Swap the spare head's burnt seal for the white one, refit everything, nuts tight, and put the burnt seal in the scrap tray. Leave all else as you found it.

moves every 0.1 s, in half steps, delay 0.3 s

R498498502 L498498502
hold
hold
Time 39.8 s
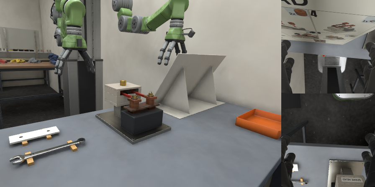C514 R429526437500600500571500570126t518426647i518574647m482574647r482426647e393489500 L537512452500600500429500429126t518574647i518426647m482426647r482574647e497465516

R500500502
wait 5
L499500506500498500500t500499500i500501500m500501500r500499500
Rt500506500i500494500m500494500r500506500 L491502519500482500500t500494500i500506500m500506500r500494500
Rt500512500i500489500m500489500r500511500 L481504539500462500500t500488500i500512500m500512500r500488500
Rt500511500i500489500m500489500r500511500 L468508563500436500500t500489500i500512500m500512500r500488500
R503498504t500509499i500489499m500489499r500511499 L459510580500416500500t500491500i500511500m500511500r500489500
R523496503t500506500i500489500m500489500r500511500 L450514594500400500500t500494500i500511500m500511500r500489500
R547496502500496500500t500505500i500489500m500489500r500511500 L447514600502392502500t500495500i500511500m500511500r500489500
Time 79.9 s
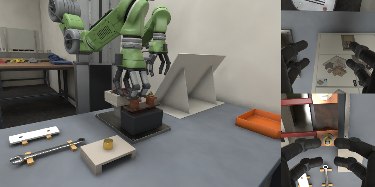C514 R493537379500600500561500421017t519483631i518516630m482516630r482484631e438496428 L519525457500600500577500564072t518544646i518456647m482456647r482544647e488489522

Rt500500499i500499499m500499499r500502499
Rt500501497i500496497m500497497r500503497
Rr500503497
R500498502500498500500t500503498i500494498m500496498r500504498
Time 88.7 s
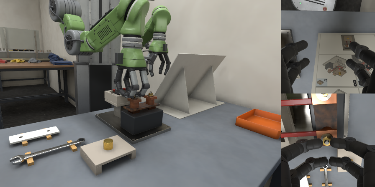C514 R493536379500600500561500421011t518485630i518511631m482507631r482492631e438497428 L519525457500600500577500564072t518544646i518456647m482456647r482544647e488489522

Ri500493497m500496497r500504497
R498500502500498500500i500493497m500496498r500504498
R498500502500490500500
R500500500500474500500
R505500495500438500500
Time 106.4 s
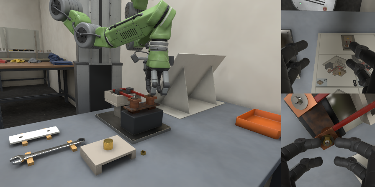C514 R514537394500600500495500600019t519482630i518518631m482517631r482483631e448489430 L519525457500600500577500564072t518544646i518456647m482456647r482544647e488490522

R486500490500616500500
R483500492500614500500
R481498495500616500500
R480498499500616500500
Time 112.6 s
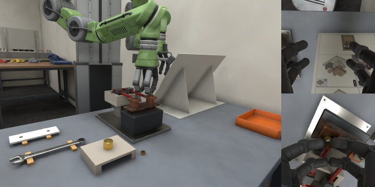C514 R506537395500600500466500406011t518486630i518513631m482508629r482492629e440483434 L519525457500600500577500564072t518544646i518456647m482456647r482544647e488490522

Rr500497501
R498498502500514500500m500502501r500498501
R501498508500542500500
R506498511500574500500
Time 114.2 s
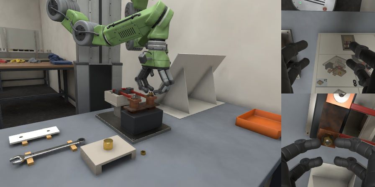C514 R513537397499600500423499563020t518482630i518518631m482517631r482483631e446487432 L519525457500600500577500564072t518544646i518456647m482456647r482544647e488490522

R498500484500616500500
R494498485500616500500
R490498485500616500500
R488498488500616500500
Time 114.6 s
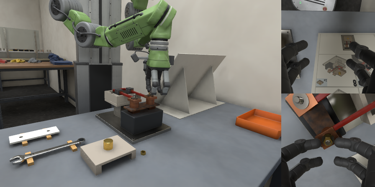C514 R514537394500600500495500600020t518482630i518518631m482517631r482483631e448489430 L519525457500600500577500564072t518544646i518456647m482456647r482544647e488490522

R486498490500616500500
R483498492500616500500
R481500495498616500500
R480500499500616500500
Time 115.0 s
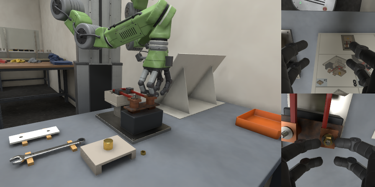C514 R513537390500600500570500571020t518482630i518518631m482517631r482483631e448490429 L519525457500600500577500564072t518544646i518456647m482456647r482544647e488490522

R480500503500616500500
R481498507500616500500
R483498510500614500500
R487498510500590500500
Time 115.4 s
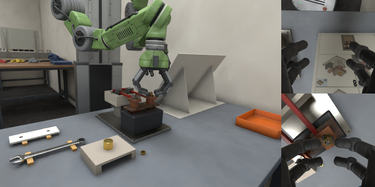C514 R510537389500600500600500496020t518482630i518518631m482517631r482483631e446493429 L519525457500600500577500564072t518544646i518456647m482456647r482544647e488490522

R493500507500548500500
hold
hold
R498498500
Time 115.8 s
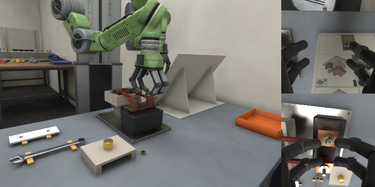C514 R507537390500600500569500428020t518482630i518518631m482517631r482483631e444495430 L519525457500600500577500564072t518544646i518456647m482456647r482544647e488490522

Rt500505500i500495500m500495500r500505500
hold
Rt500505500i500495500m500495500r500505500
Rt500503500i500495500m500495500r500505500
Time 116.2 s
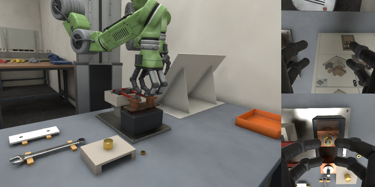C514 R506537391500600500565500424020t518482630i518518631m482517631r482483631e444495430 L519525457500600500577500564072t518544646i518456647m482456647r482544647e488490522

Rt500503500i500496500
Rt500498500i500499499m500499499r500501499
Rt500500499i500496497m500497498r500502498
Rt500501498i500495496m500497497r500503497
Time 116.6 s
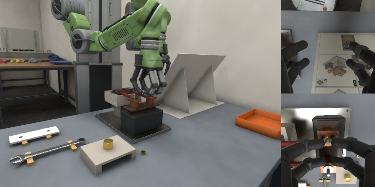C514 R506537391500600500565500424009t518488630i518513631m482511631r482489631e444495430 L519525457500600500577500564072t518544646i518456647m482456647r482544647e488490522

R498500500500494500500t500503498i500494497m500496498r500504498
R500500500500486500500m500497499
R504498497500458500500t500503500
R507498495500418500500
R513498494500390500500
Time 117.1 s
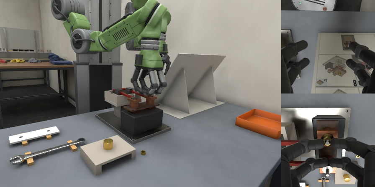C514 R507537390500600500567500426008t518487629i518511630m482507628r482492628e444495430 L519525457500600500577500564072t518544646i518456647m482456647r482544647e488490522

R516500496500382500500t500503498i500493497m500498499r500502499
R516500500500380500500
R517500504500380498500i500492496m500497498r500503499
R515500508500380498500t501504498m500496498r500504498
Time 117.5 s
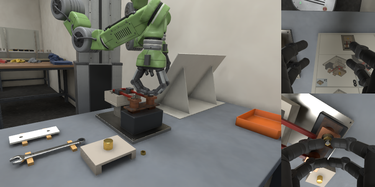C514 R509537389500600500597501476008t518488630i518512630m482507628r482493628e446493429 L519525457500600500577500564072t518544646i518456647m482456647r482544647e488490522

R512500511498380500500t501506498i500490496m500495498r500505498
R510500515498380500500
R506500517500380500500
R502502518500380500500
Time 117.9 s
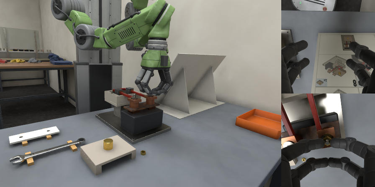C514 R513537390500600500582500558008t518488630i518511630m482506628r482493628e448491428 L519525457500600500577500564072t518544646i518456647m482456647r482544647e488490522

R499502518500380500500
R495502519500380500500t499505497i500491495m500496498r500504498
R492502517500380500500m500497498
R488502516502380500500t500504498m500497499r500503499
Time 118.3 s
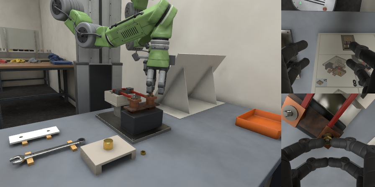C514 R514536393500600500510501600007t519488631i518511631m482506629r482494628e449489430 L519525457500600500577500564072t518544646i518456647m482456647r482544647e488490522

R486502514502380500500i500492496
R483502510500380500500
R481502509500380500500
R480502503500380500500
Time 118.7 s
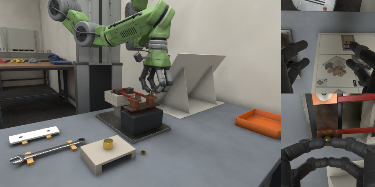C514 R513536397500600500431500572007t518488630i518511631m482506629r482493629e447488432 L519525457500600500577500564072t518544646i518456647m482456647r482544647e488490522

R480502499502380500500
R481502497500380500500t500503498m500498498
R483502492500380500500i501492496
R484502490500378502500i501492496m500498499r500502499
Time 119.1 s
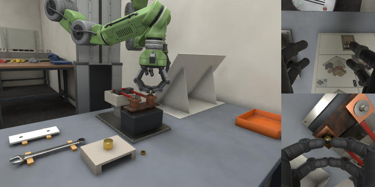C514 R510536398500600499400500495007t519488630i518512631m482506629r482493629e443487434 L519525457500600500577500564072t518544646i518456647m482456647r482544647e488490522

R486502486500378502500i501492496m500497499r500503499
R490500489502406500500t500504498i501491495m500496498r500504498
R495500495502452500500i501491495
Rt500505498i501490495
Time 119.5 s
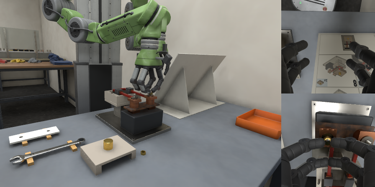C514 R506536396500600499439499421007t519488630i518511631m482506629r482494629e440484434 L519525457500600500577500564072t518544646i518456647m482456647r482544647e488490522

Ri501491495
Ri501491495
Rt500502499i501495498m500498499r500502499
Rt500499500i500499500m500499500r500501500
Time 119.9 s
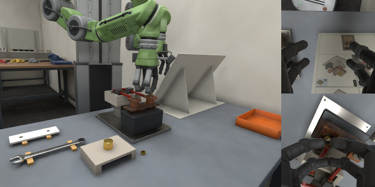C514 R506536395500600500467500406007t519488630i518511631m482506629r482494629e440483434 L519525457500600500577500564072t518544646i518456647m482456647r482544647e488490522

Ri500501500m500501500r500499500
Rt500498500i500502500m500502500r500498500
Rt500497500i500503500m500503500r500497500
Rt500496500i500504500m500503500r500497500
Rt500496500i500506500m500508500r500492500
Ri500504500m500508501r500492501
Rt500499500i500502500
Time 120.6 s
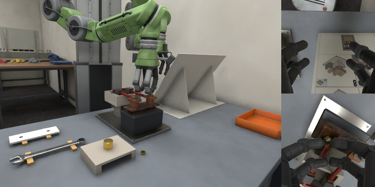C514 R506537395500600500466500406012t519485630i518513631m482509629r482491629e440483434 L519525457500600500577500564072t518544646i518456647m482456647r482544647e488490522

hold
R500500502498514500500
R501500508498542500500
R506498511500574500500
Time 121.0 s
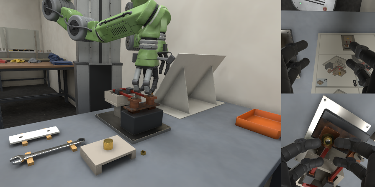C514 R506537395500600500466500406019t519482630i518518631m482516630r482484630e440483434 L519525457500600500577500564072t518544646i518456647m482456647r482544647e488490522

R508498513500598500500
R512498512500610500500
R514500510500616500500
R515500506500616498500
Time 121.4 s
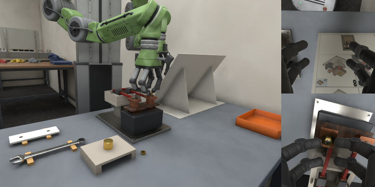C514 R507537396500600500435500424019t519482630i518518631m482517630r482483630e440484434 L519525457500600500577500564072t518544646i518456647m482456647r482544647e488490522

R516500502500616498500
R516500500500616500500
R516498496500616500500
R513498492500616500500
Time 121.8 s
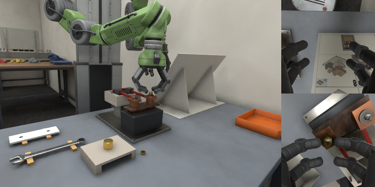C514 R510537398500600500400500496019t519482630i518518631m482517630r482483630e442486434 L519525457500600500577500564072t518544646i518456647m482456647r482544647e488490522

R511498488500616500500
R508498487500616500500
R504498485500616498500
R500498484500616498500
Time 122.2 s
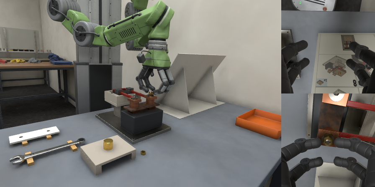C514 R513537397499600500430500571019t519482630i518518631m482517630r482483630e446488432 L519525457500600500577500564072t518544646i518456647m482456647r482544647e488490522

R498498482500616500500
R496500482500616500500
R492500485500616500500
R488498488500616500500
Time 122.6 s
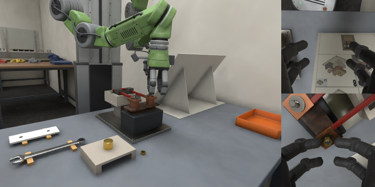C514 R514537393500600500505500600019t519482630i518518631m482517630r482483630e448489430 L519525457500600500577500564072t518544646i518456647m482456647r482544647e488490522

R484498490500616500500
R483498492498616500500
R481498497500616500500
R480498499500616500500
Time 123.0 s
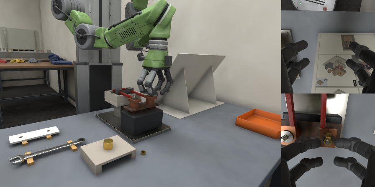C514 R513537390500600500577500564019t519482630i518518631m482517630r482483630e449491429 L519525457500600500577500564072t518544646i518456647m482456647r482544647e488490522

R480500503500616500500
R481500507500616500500
R483500510500614500500
R487498510500590500500
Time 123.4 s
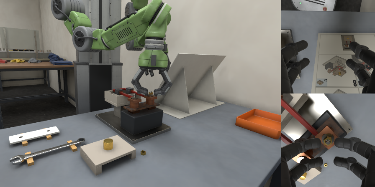C514 R509537389500600500599500486019t519482630i518518631m482517630r482483630e447493429 L519525457500600500577500564072t518544646i518456647m482456647r482544647e488490522

R493498505500546500500
hold
hold
R498498502500500500500
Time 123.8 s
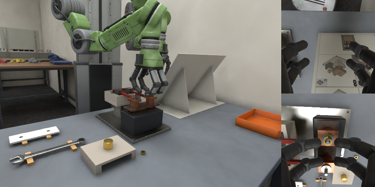C514 R506536390500600500566500425019t519482630i518518631m482517630r482483630e444495430 L519525457500600500577500564072t518544646i518456647m482456647r482544647e488490522

hold
R498500502
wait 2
Rt500506500i500495500m500496500r500504500
hold
